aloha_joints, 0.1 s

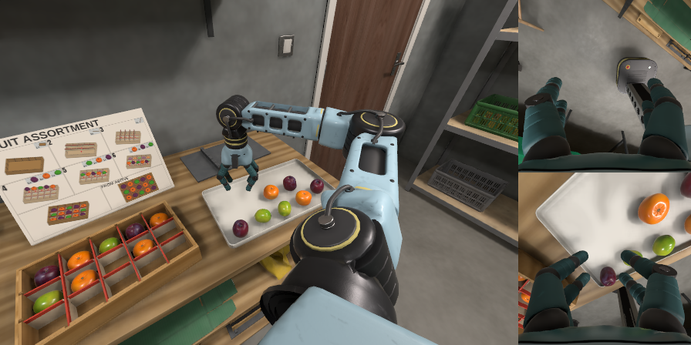R joints 62 96 -61 104 -86 90 -17, 377 -493 128, 0 1 -100, -90 -43 0, 43, tips 18 -30 131, 19 30 131, -19 29 131, -19 -30 131. L joints 28 119 -6 119 -55 98 -68, 321 384 297, 0 0 -100, 0 -100 0, 112, tips 19 66 131, 19 -66 131, -19 -66 131, -19 66 131. Torso joints 643. Base. Head -62 38. Camera 92 -77 557, 37 -70 -61, -89 -46 0
[0.484, 2.083, -0.100, 2.070, -0.960, 1.702, -1.184, 1.00, 0.019, 0.066, 0.131, 0.019, -0.066, 0.131, -0.019, -0.066, 0.131, -0.019, 0.066, 0.131, 1.080, 1.682, -1.064, 1.816, -1.509, 1.577, -0.300, 0.39, 0.018, -0.030, 0.131, 0.019, 0.030, 0.131, -0.019, 0.029, 0.131, -0.019, -0.030, 0.131, 0.643, 0.000, 0.000, 0.000, -1.089, 0.660]

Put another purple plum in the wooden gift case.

[0.483, 2.084, -0.098, 2.070, -0.961, 1.702, -1.183, 1.00, 0.019, 0.066, 0.131, 0.019, -0.066, 0.131, -0.019, -0.066, 0.131, -0.019, 0.066, 0.131, 1.115, 1.811, -1.146, 1.723, -1.464, 1.540, -0.717, 0.39, 0.018, -0.030, 0.131, 0.019, 0.030, 0.131, -0.019, 0.030, 0.131, -0.019, -0.030, 0.131, 0.643, 0.000, 0.000, 0.000, -1.086, 0.660]
